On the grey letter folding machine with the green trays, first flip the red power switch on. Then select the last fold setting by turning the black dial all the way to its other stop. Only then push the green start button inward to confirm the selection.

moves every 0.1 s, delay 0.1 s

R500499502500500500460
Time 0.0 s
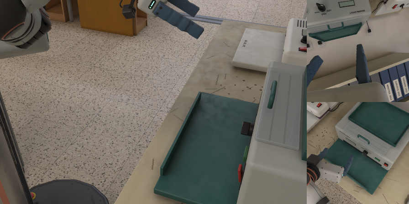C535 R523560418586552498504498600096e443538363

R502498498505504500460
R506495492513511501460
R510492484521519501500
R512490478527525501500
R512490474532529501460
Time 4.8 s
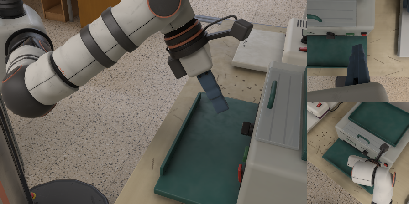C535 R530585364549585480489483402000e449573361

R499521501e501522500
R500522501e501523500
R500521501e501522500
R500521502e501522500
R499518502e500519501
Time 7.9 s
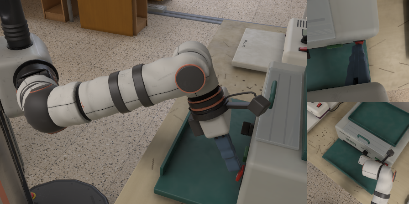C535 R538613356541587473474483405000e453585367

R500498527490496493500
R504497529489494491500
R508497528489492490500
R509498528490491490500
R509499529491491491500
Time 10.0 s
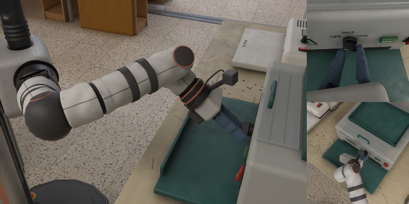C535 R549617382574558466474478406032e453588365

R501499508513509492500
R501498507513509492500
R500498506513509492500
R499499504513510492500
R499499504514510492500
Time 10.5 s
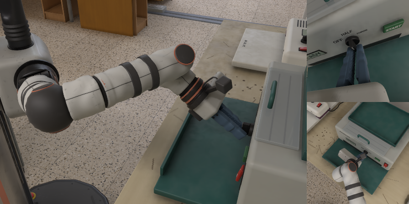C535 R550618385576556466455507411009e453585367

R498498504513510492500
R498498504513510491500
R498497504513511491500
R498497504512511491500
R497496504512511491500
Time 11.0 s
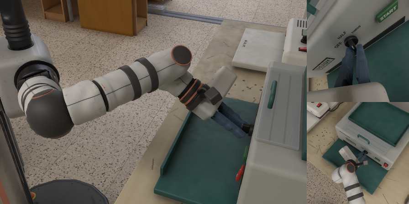C535 R550618386578552467444536425011e453586366

R497495503512511490500
R497495503512511490500
R497494502512510490500
R498494501511510489500
R498494500511510489500
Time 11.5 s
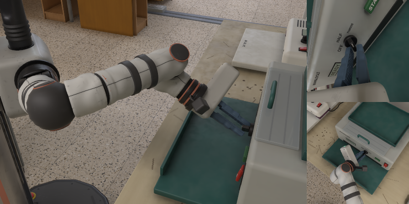C535 R550618387581547464441561447012e453584367

R497494499511510489500
R497494498511510489500
R497494498511510490500
R497494497506507494500
R497495497502503497500
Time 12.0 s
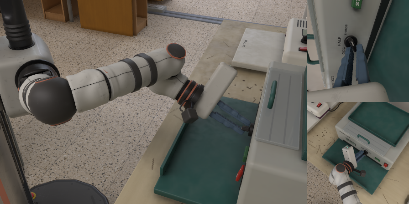C535 R551617388583539461448581472012e454581369

hold
hold
R497498500500500500500
hold
hold
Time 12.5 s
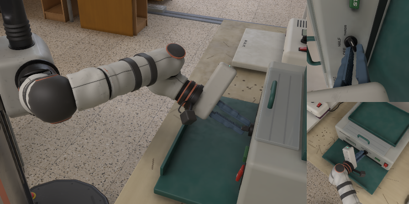C535 R551617388584538461450582474012e454582369

hold
R498499501500500500500
hold
hold
hold
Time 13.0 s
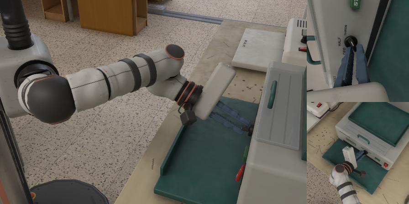C535 R551617388584538461450582472012e454581369

R499499501500500500500
hold
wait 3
R497497499501502500510
R496496497502504500500
R495496496501504500500
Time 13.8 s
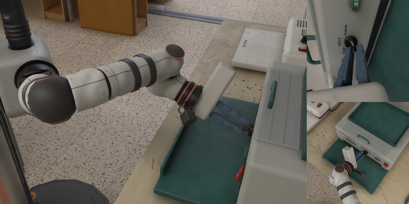C535 R551617388584538460450582472012e454582369

R494497498500502500500
R494499501498501501500
R493500503496500502500
R491499505494500504500
R490497502493500505500
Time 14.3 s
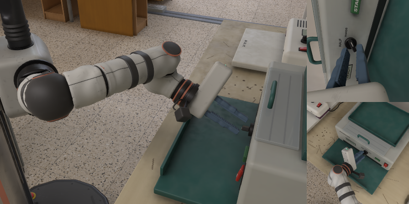C535 R547616387582538457447580471022e453580369

R490494492492501508500
R490494481491501513479
R492496478492500516500
R492498481494499517500
R492499485494497517500
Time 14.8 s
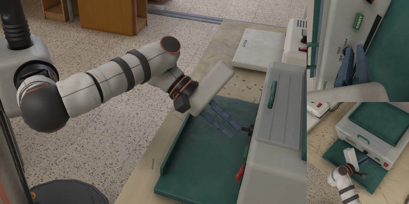C535 R542614380572548451432561460000e452584366

R493500488495494517500
R494502489497493517500
R494502490498492517500
R494502493499490516500
R494502495499489515500
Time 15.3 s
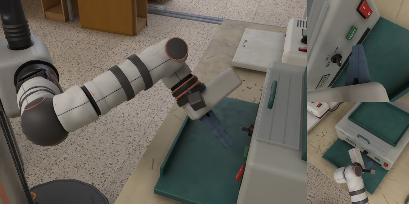C535 R539615373559567455422534447000e451590364

R496503495500488514500
R497502495501488513500
R499501494502487511500
R501500493502486510500
R505498493501489507500
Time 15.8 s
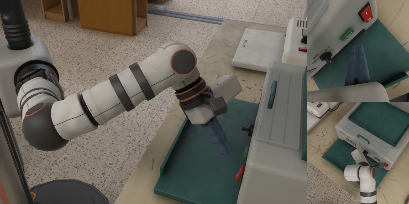C535 R537616370550581470431517430000e452592363

R507496493500493503500
R505496496
hold
hold
hold
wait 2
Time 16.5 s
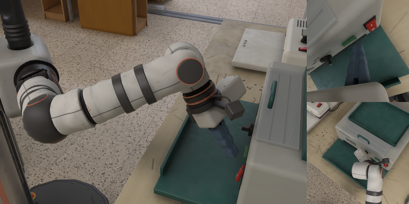C535 R540615367549584475437514424000e452589364

R499501501
hold
hold
hold
R504499499
R508499497
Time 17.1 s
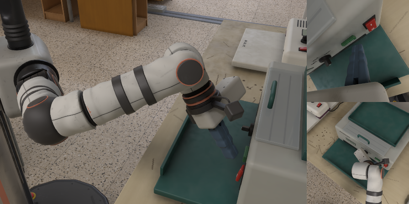C535 R539615367549584475437514424000e452590364

R509499497
R507499498
R505499499
R504499499
R504499499
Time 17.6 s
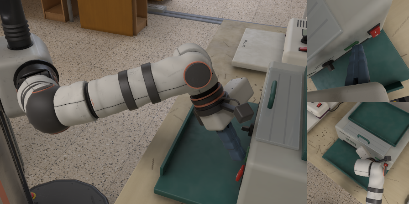C535 R543615365548584475437514424000e454585367

hold
hold
R493499501500500500500
R483497503500499501500
R475489505498496501500
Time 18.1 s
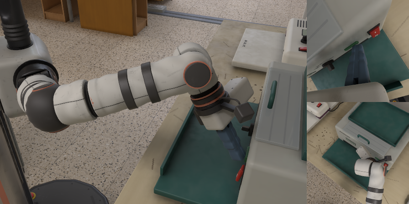C535 R542615365548584476437514424000e453586366

R471478507497494501540
R471469506496493502540
R473465503495492503540
R477467503495492502540
R482472503495492501540
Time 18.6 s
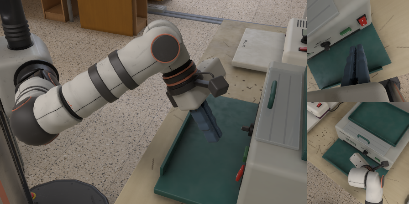C535 R528603367548584477446508416013e447587363

R488478503496494501540
R492484503498496501540
R496491503499498501528
hold
R500500501500500500500
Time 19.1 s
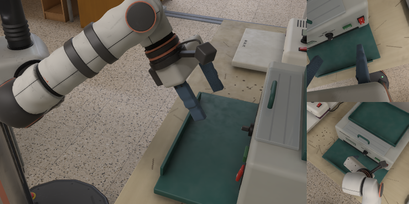C535 R522592369549584477454502411096e441580365

hold
hold
hold
hold
hold
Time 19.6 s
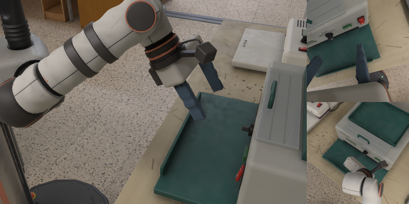C535 R522592369549584477454502411096e441580365

hold
hold
hold
hold
hold
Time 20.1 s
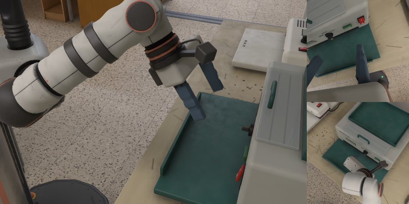C535 R522592369549584477454502411096e441580365

done
